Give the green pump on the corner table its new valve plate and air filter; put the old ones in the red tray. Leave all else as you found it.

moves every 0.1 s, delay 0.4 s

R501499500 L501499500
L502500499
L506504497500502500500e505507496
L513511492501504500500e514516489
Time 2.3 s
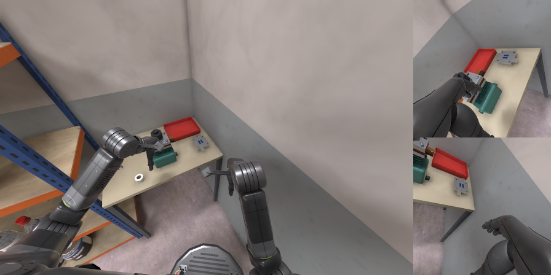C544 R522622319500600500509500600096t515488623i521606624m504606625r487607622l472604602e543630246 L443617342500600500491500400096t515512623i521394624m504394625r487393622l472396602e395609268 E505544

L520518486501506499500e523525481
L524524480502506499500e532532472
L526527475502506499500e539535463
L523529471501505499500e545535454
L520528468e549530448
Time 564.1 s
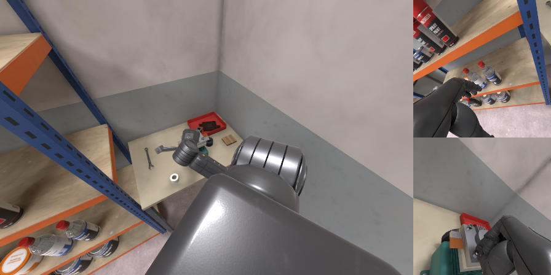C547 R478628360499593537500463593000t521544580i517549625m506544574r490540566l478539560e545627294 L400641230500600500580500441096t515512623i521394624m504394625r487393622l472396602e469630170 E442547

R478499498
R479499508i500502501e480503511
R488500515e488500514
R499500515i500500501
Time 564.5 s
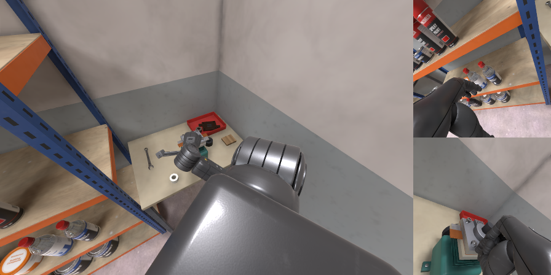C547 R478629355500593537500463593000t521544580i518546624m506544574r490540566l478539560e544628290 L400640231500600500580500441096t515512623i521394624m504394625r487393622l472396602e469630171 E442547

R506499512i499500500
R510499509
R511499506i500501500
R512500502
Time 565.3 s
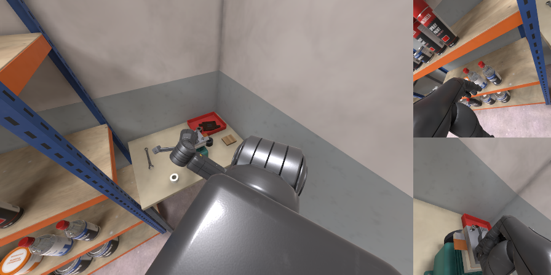C547 R475628361499593537500463593000t521544580i517548625m506544574r490540566l478539560e543627295 L400640231500600500580500441096t515512623i521394624m504394625r487393622l472396602e469630170 E442547

R503501498i500499500
R502501501
hold
hold
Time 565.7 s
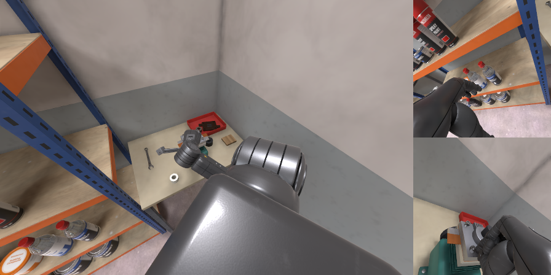C547 R479628358499593537500463593000t521544580i517549625m506544574r490540566l478539560e546627292 L400640231500600500580500441096t515512623i521394624m504394625r487393622l472396602e469630171 E442547

hold
hold
R495499492
R491499486e494502496
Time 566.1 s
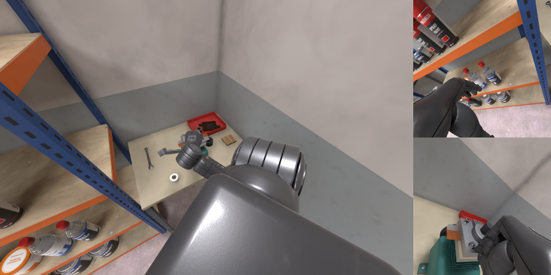C547 R480629358500593537500463593000t521544580i517548625m506544574r490540566l478539560e547627292 L400640231500600500580500441096t515512623i521394624m504394625r487393622l472396602e469630170 E442547

R482499488e485504499
R477499497e478504505
R479500508
R488500515
R498500516
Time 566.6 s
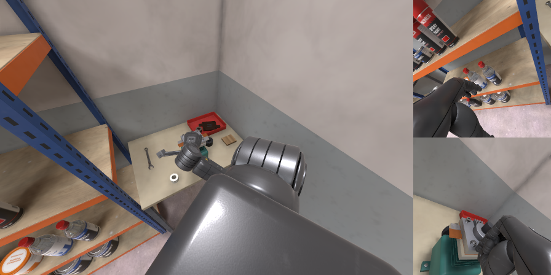C547 R478629355500593537500463593000t521544580i517548625m506544574r490540566l478539560e545628291 L400640231500600500580500441096t515512623i521394624m504394625r487393622l472396602e469630170 E442547

R506499512
R510499508
R511499506
R512500502
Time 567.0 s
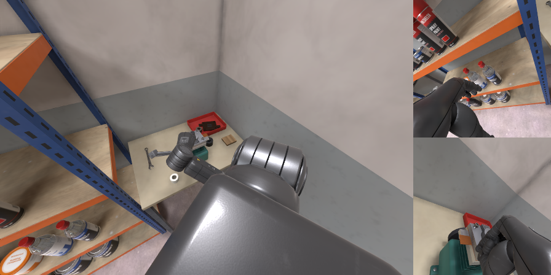C547 R472629358500593537500463593000t521544580i517548625m506544574r490540566l478539560e539628294 L400641231500600500580500441096t515512623i521394624m504394625r487393622l472396602e469630170 E442547

R511501497i500498500
R508501491
R504500487i501496499
R500500483500500499500i501495499e504500493
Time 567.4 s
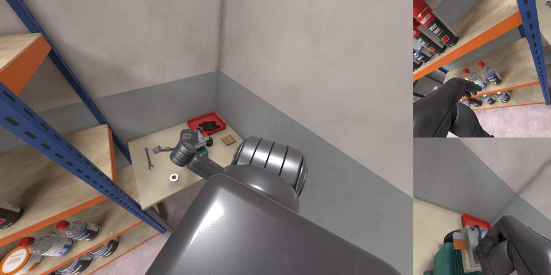C547 R475628361499593537500463593000t521544580i517549625m506544574r490540566l478539560e543628294 L400641231500600500580500441096t515512623i521394624m504394625r487393622l472396602e469630170 E442547

R495500483i501495499
R486500489
R478499499i500501500
R480499509
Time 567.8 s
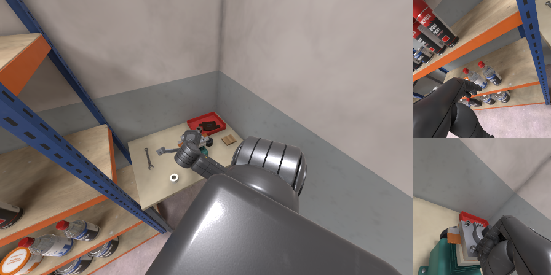C547 R479629358500593537500463593000t521544580i517550625m506544574r490540566l478539560e545627291 L400640230500600500580500441096t515512623i521394624m504394625r487393622l472396602e469630170 E442547

R487500515i500502501
R498500515
R505499512
R510499508
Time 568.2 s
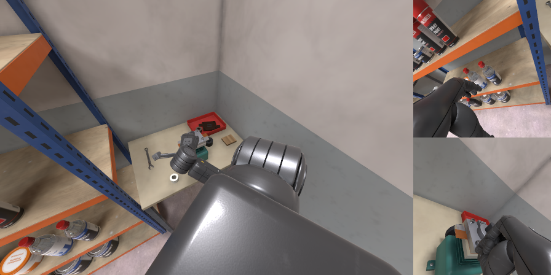C547 R473629355500593537500463593000t521544580i518546624m506544574r490540566l478539560e540629292 L400641231500600500580500441096t515512623i521394624m504394625r487393622l472396602e469630171 E442547

R511499506i499501500
R512500502
R512501497e515497497
R510502491i499502501e513498494
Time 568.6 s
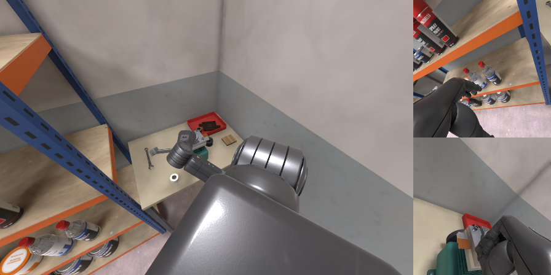C547 R473629360500593537500463593000t521544580i518547624m506544574r490540566l478539560e540628294 L400641231500600500580500441096t515512623i521394624m504394625r487393622l472396602e469630170 E442547

R505502487e508499492
R500502483e504501490
R495501483i500499500
R486500489
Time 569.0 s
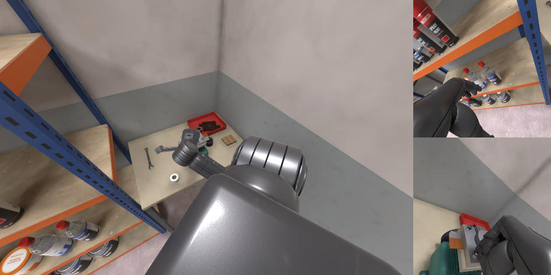C547 R478628360500593538500462593000t521544580i517548625m506544574r490540566l478539560e545627294 L400641231500600500580500441096t515512623i521394624m504394625r487393622l472396602e469630170 E442547

R479499498i500499500
R480499509
R488500515
R498500515
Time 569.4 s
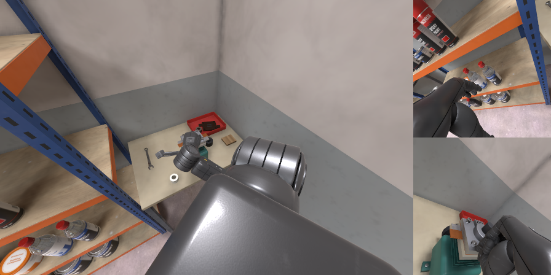C547 R478629355500593537500463593000t521544580i517549625m506544574r490540566l478539560e544628290 L400641231500600500580500441096t515512623i521394624m504394625r487393622l472396602e469630170 E442547

R505499512
R510500509
R511499506
R512500502
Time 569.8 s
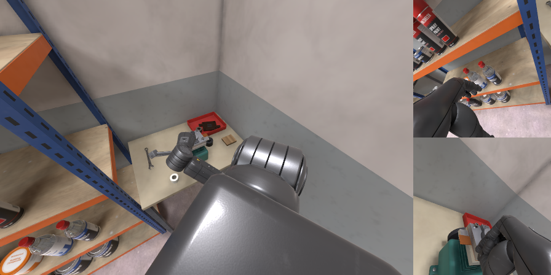C547 R472629358501593537500463593000t521544580i517547624m506544574r490540566l478539560e539629294 L400641231500600500580500441096t515512623i521394624m504394625r487393622l472396602e469630170 E442547

R512501497i500501500e515497497
R510502491e513498494
R506502488e509499493
R504502492i500501500
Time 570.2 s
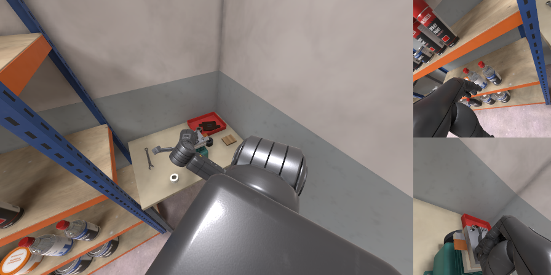C547 R476628361500593538500462593000t521544580i517548625m506544574r490540566l478539560e542628294 L400641231500600500580500441096t515512623i521394624m504394625r487393622l472396602e470630170 E442547

R503501498
Ri499502501
hold
hold
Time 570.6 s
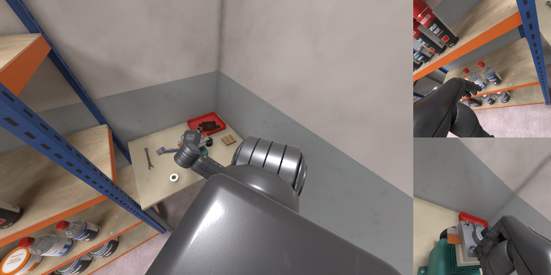C547 R479629358500593537500463593000t521544580i517547624m506544574r490540566l478539560e545627292 L400640230500600500580500441096t515512623i521394624m504394625r487393622l472396602e469630170 E442547

hold
hold
R499489501i500499500
R497479505
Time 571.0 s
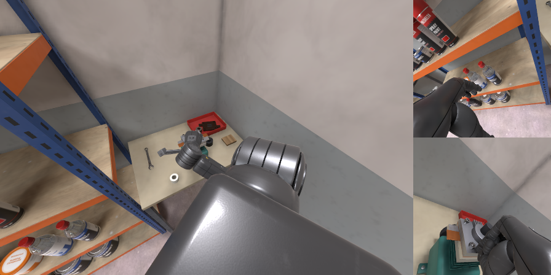C547 R480629358500593537500463593000t521544580i517548625m506544574r490540566l478539560e547627292 L400640231500600500580500441096t515512623i521394624m504394625r487393622l472396602e469630170 E442547

R489478518497499495500
R482486531493498490500
R478495538491498487500e460493546
R479502536492498489500
R486510523495499493500
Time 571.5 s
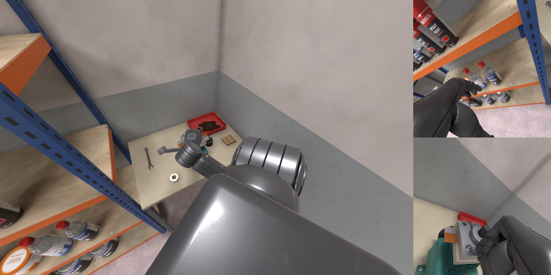C547 R479624359500593537500463593000t521544580i517547624m506544574r490540566l478539560e542627296 L400640231500600500580500441096t515512623i521394624m504394625r487393622l472396602e469630171 E442547

R494515510498499497500
R499512501
hold
hold
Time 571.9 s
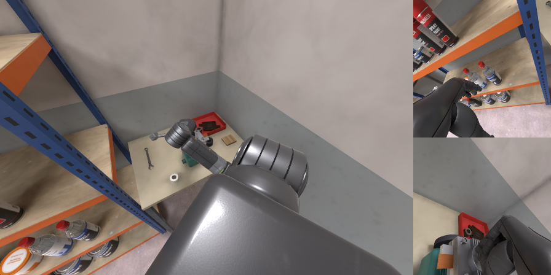C547 R472624373515595527492474596000t521544580i517547624m506544574r490540566l478539560e529625310 L400641230500600500580500441096t515512623i521394624m504394625r487393622l472396602e470630170 E442547

hold
hold
hold
hold
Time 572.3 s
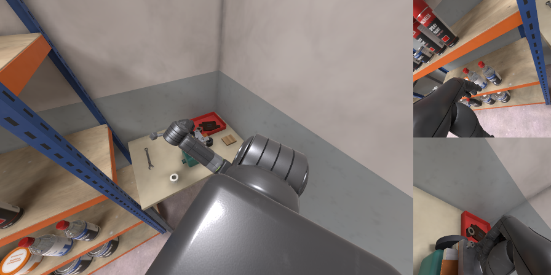C547 R472627374515595527492474596000t521544580i517547624m506544574r490540566l478539560e530625309 L400641231500600500580500441096t515512623i521394624m504394625r487393622l472396602e469630170 E442547

hold
R499500499
hold
hold
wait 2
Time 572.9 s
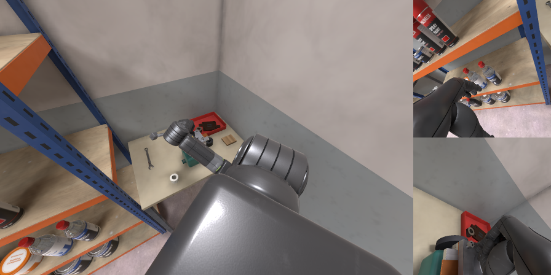C547 R472627373515595527492474596000t521544580i517547624m506544574r490540566l478539560e530625309 L400641230500600500580500441096t515512623i521394624m504394625r487393622l472396602e469630170 E442547

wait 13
R496501492
R491503485
R483503486
R477501495
R479500506
R486500513
R497500515
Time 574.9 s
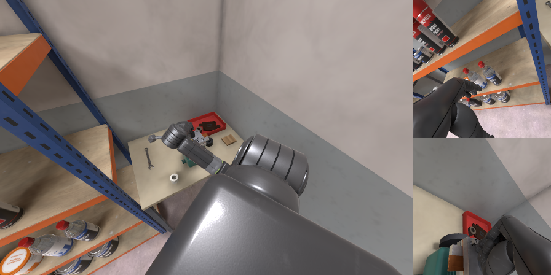C547 R468628369515595527492474596000t521544580i517547624m506544574r490540566l478539560e528626307 L400641231500600500580500441096t515512623i521394624m504394625r487393622l472396602e469630170 E442547

R504499513
R510499510
R511499507e512498504
R512499502
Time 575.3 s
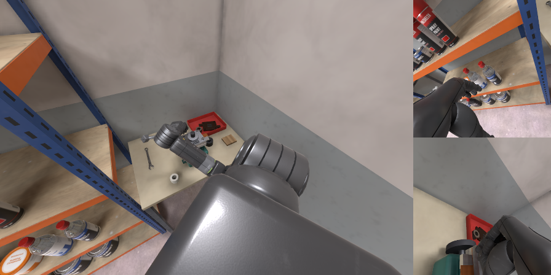C547 R464628373515595527492474596000t521544580i517547624m506544574r490540566l478539560e523625309 L400641230500600500580500441096t515512623i521394624m504394625r487393622l472396602e470630170 E442547

R514500497i500502501
R511500491
R507500487i500497499
R502499483i500496499
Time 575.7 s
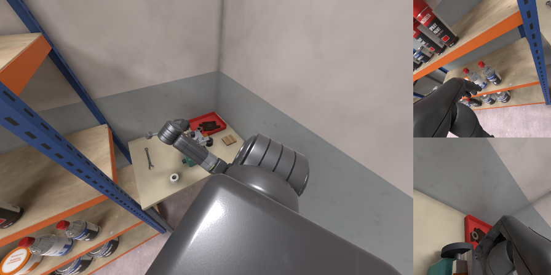C547 R468628376515595527492474596000t521544580i517550625m506544574r490540566l478539560e526625311 L400641230500600500580500441096t515512623i521394624m504394625r487393622l472396602e470630170 E442547

R498499482i500496499
R487499486i501495499
R478500495i501497499
R479500507i500499500
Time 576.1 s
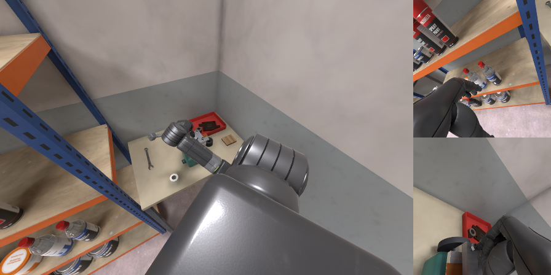C547 R470628372515595527492474596000t521544580i516552626m506544574r490540566l478539560e529625308 L400641230500600500580500441096t515512623i521394624m504394625r487393622l472396602e469630170 E442547

R486500514
R497500515
R504499512
R510499509
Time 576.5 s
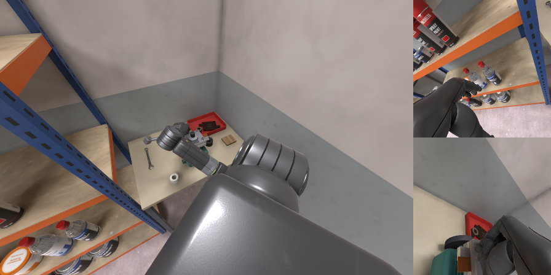C547 R465628370515595527492474596000t521544580i518547624m506544574r490540566l478539560e524626308 L400641231500600500580500441096t515512623i521394624m504394625r487393622l472396602e469630170 E442547

R511499507
R512499502e513499502
R514500498
R512500491
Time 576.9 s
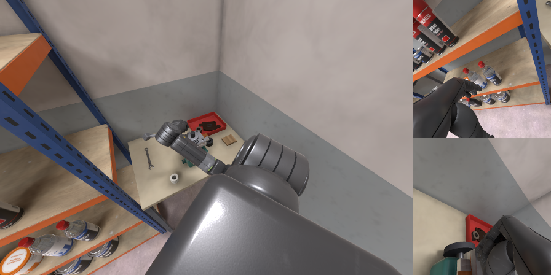C547 R465628375515595526492475596000t521544580i517546624m506544574r490540566l478539560e524625310 L400641230500600500580500441096t515512623i521394624m504394625r487393622l472396602e469630170 E442547

R508500487
R502499483
R497499481i501496499
R486500486i501496499
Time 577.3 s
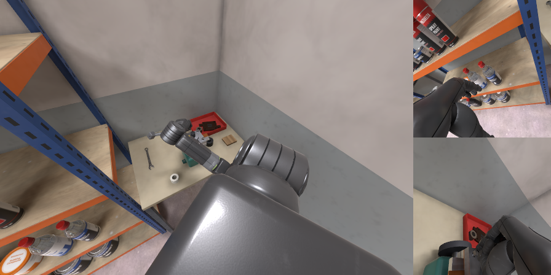C547 R470628375515595527492474596000t521544580i517551625m506544574r490540566l478539560e528625310 L400641230500600500580500441096t515512623i521394624m504394625r487393622l472396602e470630170 E442547

R479500495i500499500
R479500507i500501500
R487500514
R497500515
